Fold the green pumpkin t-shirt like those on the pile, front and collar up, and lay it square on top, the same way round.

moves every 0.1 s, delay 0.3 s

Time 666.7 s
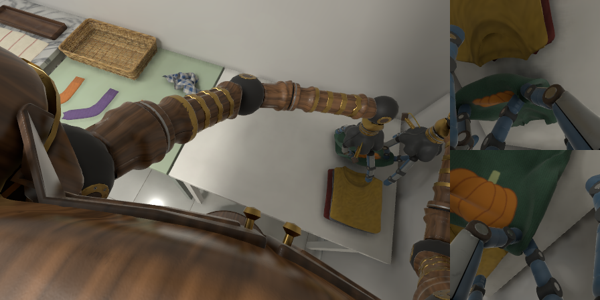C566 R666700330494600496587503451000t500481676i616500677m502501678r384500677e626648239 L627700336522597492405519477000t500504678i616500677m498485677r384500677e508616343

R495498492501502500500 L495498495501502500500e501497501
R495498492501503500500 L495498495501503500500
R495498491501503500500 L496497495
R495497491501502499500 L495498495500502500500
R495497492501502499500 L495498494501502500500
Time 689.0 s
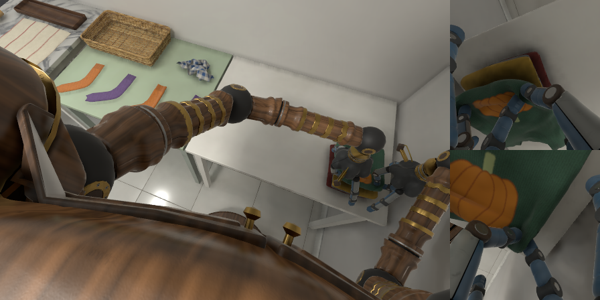C566 R655710304495600503577506437000t500481676i616500677m503500678r384500677e598666221 L618710316521598493402520495000t500504678i616500677m498485677r384500677e502625342

hold
L498499499500500500500
R499499499
L499499499
hold
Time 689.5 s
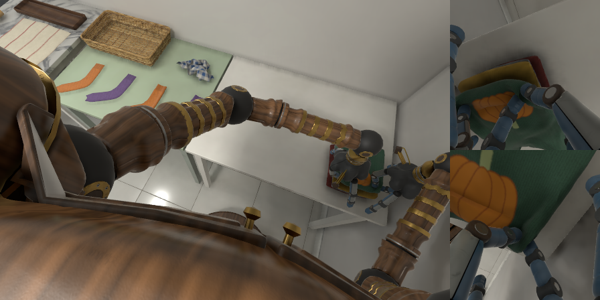C566 R655713303493600502577507437000t500481676i616500677m503500678r384500677e596666221 L617713315520598493402520494000t500504678i616500677m498485677r384500677e502625341

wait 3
R499500499
hold
R498500498 L498500498
R498501497 L498501497501500501500
R497502496 L497503496
R497503495 L497503496
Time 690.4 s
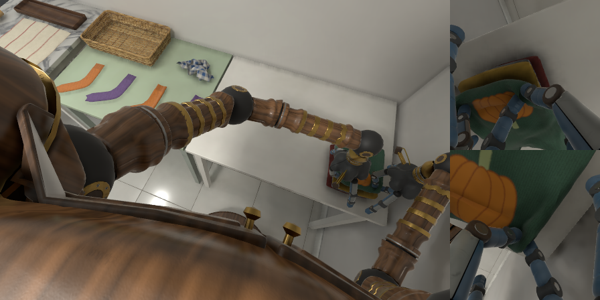C566 R655713303493600502577506437000t500481676i616500677m503500678r384500677e596666221 L617713315520598493402520494000t500504678i616500677m498485677r384500677e502625341

R497503496500501501500 L497503496
R498503496 L497503497500501500500
R499503496 L498504497
R498503496 L498504497500500501500
R498503497 L498503497
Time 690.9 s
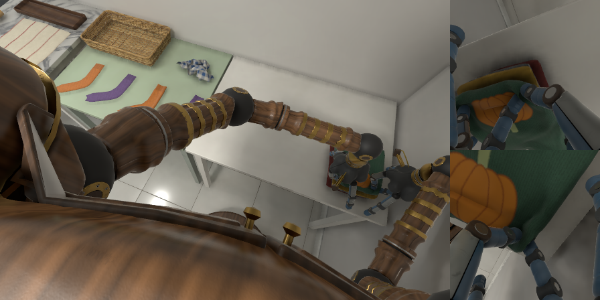C566 R654715301493600502577507437000t500481676i616500677m503500678r384500677e594667221 L617714314519598494402519494000t500504678i616500677m498485677r384500677e503626340

R498504497 L498503497
R498504497 L498504497
R498504498 L498504498
R498504498500500500500 L498504498
R498504497 L498505498
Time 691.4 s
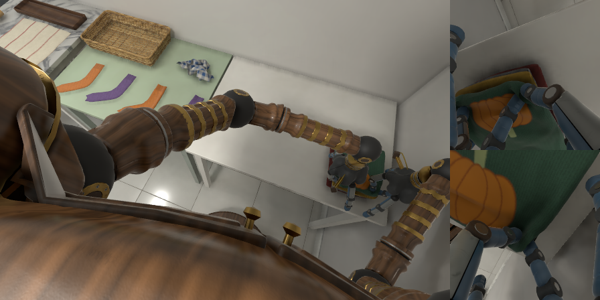C566 R654717300492600502577507436000t500481676i616500677m503500678r384500677e592668221 L616717313518598494402518495000t500504678i616500677m498485677r384500677e503627339

R499504498 L498504498
R499503499500500500500
hold
hold
hold
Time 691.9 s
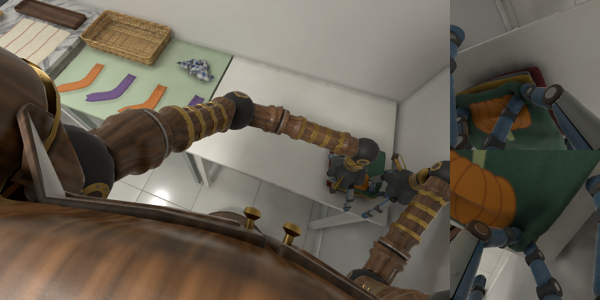C566 R654719299492600503577508436000t500481676i616500677m502500678r384500677e591668221 L617719312519598494402518495000t500504678i616500677m498485677r384500677e504628338

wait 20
R499501499t500516491i499500500m498472479 L498501499500501501500t500479486m502529481r501500500
R499499499t500513493m498476483 L498500499t500482488m502525484
R499499499t500509495i507500496m497487489r493500497 L498499498500500501500t500491492i507500496m502517489r493500496
R499499498t500501500i517500491m497510500r483500491 L497499498t500507498i517500491m502503497r481500489
Rt500496503i524500486m498523503r478500487 L496499499t500518501i522500487m502492501r479500488
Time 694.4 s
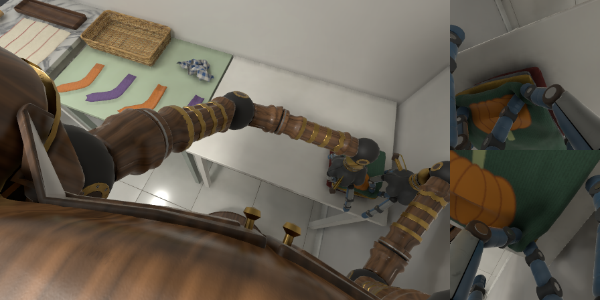C566 R654718299492600503577508436000t500481676i615500677m503500678r384500677e591668221 L617718312519598494402518496000t500504678i616500677m498485677r385500677e504628338

R500499498t500493504i519500488m498525503 L496499500t500518502i519500487m502489503r483500489
R501499498t500494503i514500490m499518501r485500489 L496499500t500514501i513500490m501488503r487500490
R501500498t500494502i508500493m500507499 L497499500t500505500i509500492m501491502r490500492
R500500499499500499500m500501499 L497499501500500499500m501493502
R500500499r498500498 L497499501t500499500
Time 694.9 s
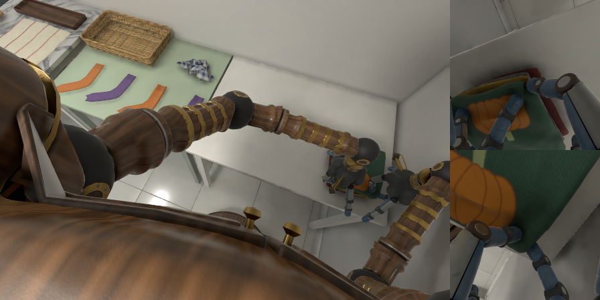C566 R654718299492600503577508436020t500479678i638500664m500518679r364500665e591668221 L615718312518598494402517496020t500520679i637500665m500480677r364500666e503628339

R500499499i503500497 L496499501m500498501
R500499499i503500497 L497499500
R500500499t500498501i503500497 L497499500m500501500
R501500499500499499500 L497499500
R501499499t500499501i506500494 L497498500500500499500m499502500
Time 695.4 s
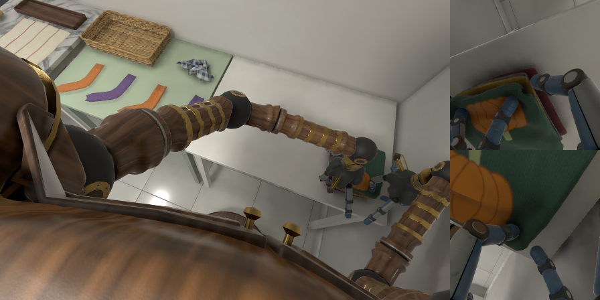C566 R655718299492600502577507436031t500474679i641500662m500525679r355500658e592668221 L614718312519598494402518496034t500525679i646500657m501472680r354500658e501628339

R500498499 L497497500m499503499
R500497499t500501500 L497497500m499503499
R500496499 L497496500
R500495499499501499500t500502499 L497495500
R499494499 L498495500
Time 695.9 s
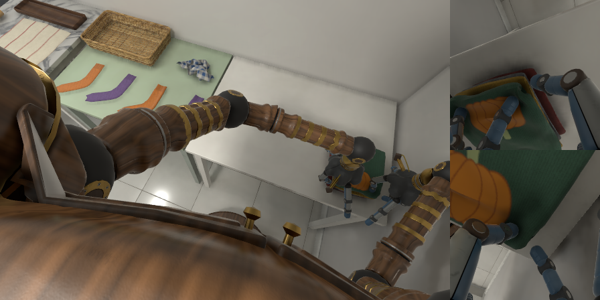C566 R656718298493600502577507437033t500473680i639500663m500525679r354500658e592668221 L613717313519598494402519496033t500525679i646500657m500472680r354500658e500629340

R499494500500500499500t500502499e506498498 L498494499499500499500m500501500
R499494500e507497497 L499494499
R498493499 L499493500
R498492499 L499492500
R499492500 L498492500
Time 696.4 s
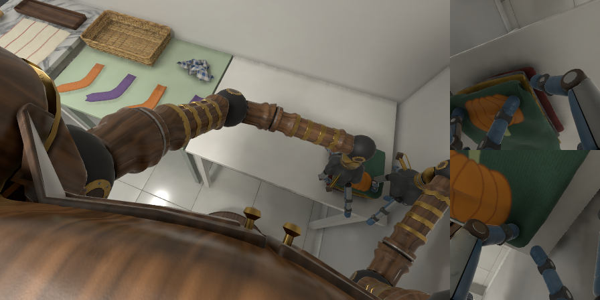C566 R656715298494600502577506436031t500474679i640500663m500525679r354500658e593668220 L613715313520598493402519495030t500525679i646500657m500475679r354500658e498629341

R499491500 L498492500e502494504
R498491500 L498491500
R498490500 L499490500
R498489500500500499500 L498490499
R499490499 L498489500
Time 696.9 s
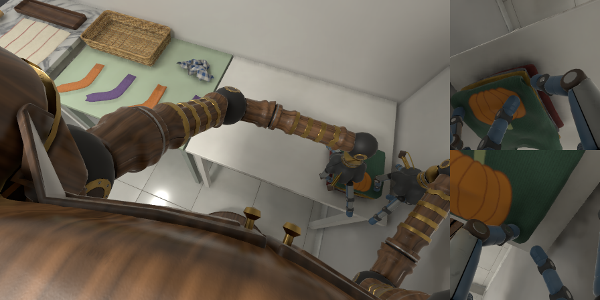C566 R656711298494600502577505436030t500475679i640500663m500525679r354500658e595667220 L612711313520598493402520495030t500525679i646500657m500475679r354500658e498627343

R499494499
hold
L499499499
hold
R498498499
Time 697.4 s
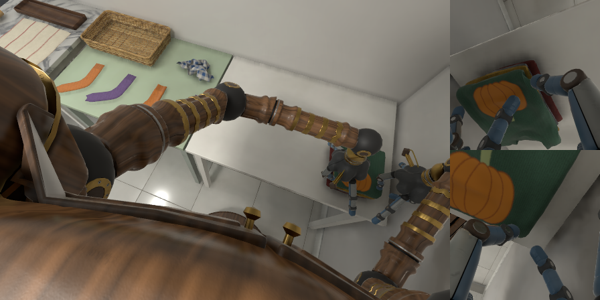C566 R656707299495600502577505436030t500475679i640500663m500525679r354500658e596667220 L612707313520598493402520495030t500525679i646500657m500475679r354500658e498625345

R498495499e505494500 L499495499e501495500
R498489499e505488500 L499489499e501489500
R499481499e505481500 L499482500e501483500
R499475500e505478501 L498476500e501479500
R499474500e505477502 L498474499e501478500
R498476499e504478501 L499475499e502478500
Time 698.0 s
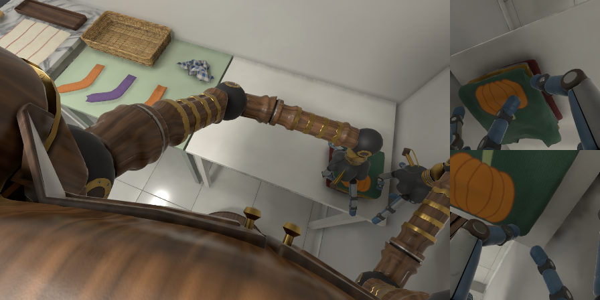C566 R656707298495600501577505436030t500475679i640500663m500525679r354500658e596666220 L612706313520598493402520495030t500525679i646500657m500475679r354500658e498625345

R498478499e504478500 L499478499e502479500
R499479499e504478501 L499480500e501479499
R499480499e503478501 L499481499e501480499
R498480499e503479501 L498479499e501480499
R498480499e503479501 L498479499e501480500
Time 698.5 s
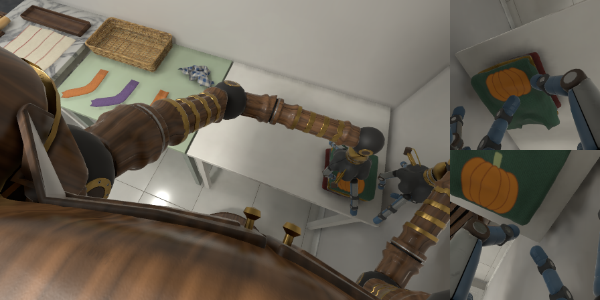C566 R656705299495600502577505436030t500475679i640500663m500525679r354500658e597665220 L612705313520598493402520495030t500525679i646500657m500475679r354500658e498624345

R498479499e503479501 L499479500e501480499
R499480499e503478501 L499480500e502480499
R499484499e502479501 L498484499e502480498
R499490499e501484501 L498491499e502486498
R498496500
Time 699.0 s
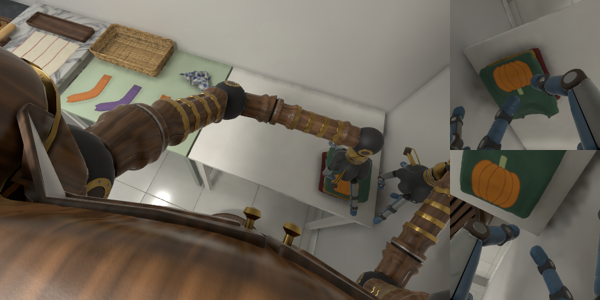C566 R656705298495600501577505436030t500475679i640500663m500525679r354500658e597665220 L612705313520598493402520495030t500525679i646500657m500475679r354500658e498624345

hold
hold
R499498499
hold
L497498500
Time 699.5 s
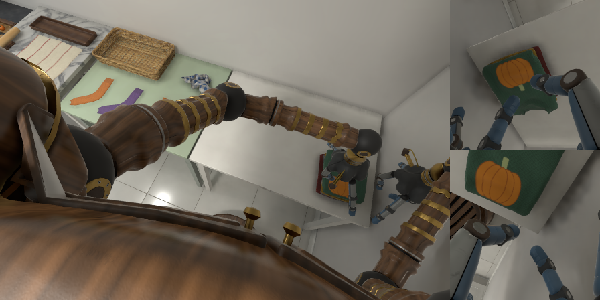C566 R656707299495600502577505436030t500475679i640500663m500525679r354500658e596666220 L612707313520598493402520495030t500525679i646500657m500475679r354500658e498625344

R498499499 L494499502500499499500
R497499500 L491499504500498500500
L490499504501497500500
R497498500 L489500505501497500500t500502500m500497500
R497499500 L488500505500497500500
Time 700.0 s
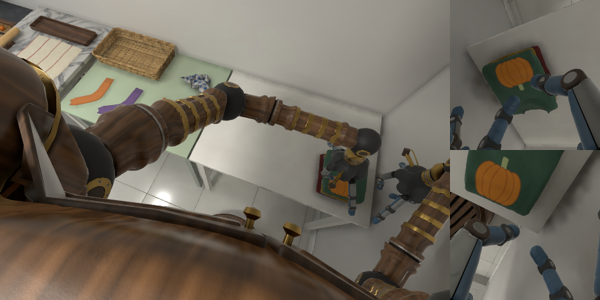C566 R656707299495600502577505436030t500475679i640500663m500525679r354500658e596666220 L611707314521598493402520495030t500525679i646500657m500475679r354500658e496626345

R497499500 L488500506500496501500t500505500m500495500
R496499500501500499500 L487500507500496501500
Rt500498500m500502500 L486499507501496500500t500505500m500496500
R496499500 L485499508501496500500t500504500m500496500e489500506
R496499500t500496500m500504500 L484500508500495501500t500504500m500495500
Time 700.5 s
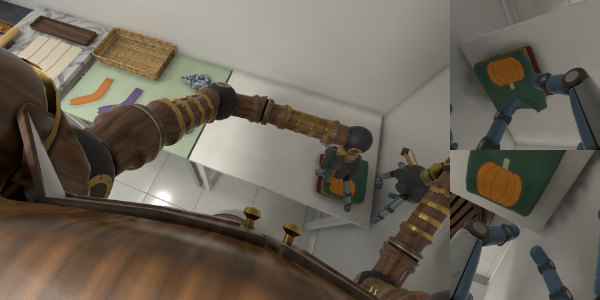C566 R655707299495600502577505436030t500475679i640500663m500525679r354500658e595667220 L606707317520598495403520489036t500528679i646500657m500472679r354500658e491628347

R496499500 L484500509500495501500t500504500m500495500
R496499500501500499500t500495500m500505500 L483500509501495501500t500504500m500495500
R496499500 L482500509501495501500t500504500m500496500
R496499500t500495500m500505500 L481500510501495501500t500504500m500496500
R496499500t500497500 L481500510501494500500t500504500m500495500
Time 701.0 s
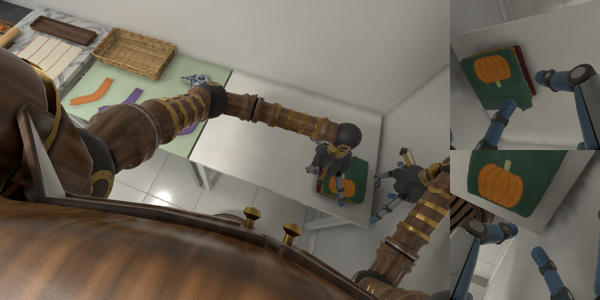C566 R654707299496600502577505436037t500471679i640500663m500528678r354500658e594667220 L599707322520598497404519481049t500535679i646500657m500466679r354500658e484630349

R496499500501500500500t500496500m500505500 L481500511501494500500t500504500m500495500e485502504
R496499500501500499500 L480501511500494501500t500505500m500495500e485501505
R496499501t500496500m500505500 L480500511500494501500t500504500m500496500
R495499501t500497500 L479501511501494501500t500504500m500496500
R495499500501500500500t500495500m500504500 L479500511501494501500t500504500m500495500
